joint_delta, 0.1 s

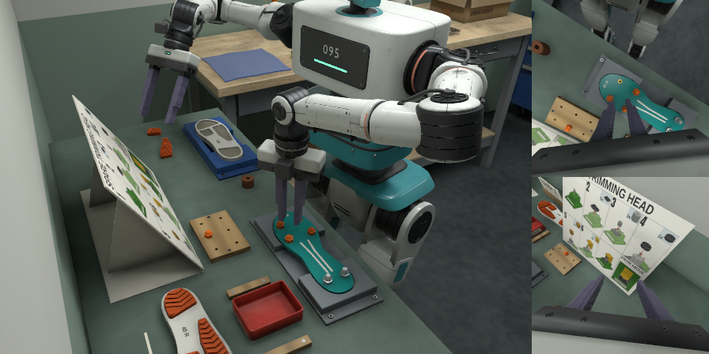R joints 46 87 -33 134 -98 69 28, 437 -301 193, 54 19 -82, 34 -94 0, 76. L joints 100 33 -105 122 -87 78 -65, 346 99 76, 0 0 -100, -45 89 0, 24. Torso joints 379. Base. Camera 873 688 702, -51 -65 -55, -78 62 -1

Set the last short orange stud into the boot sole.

R499501499501499497500500 L497450498426512492739505 T501 B500500500
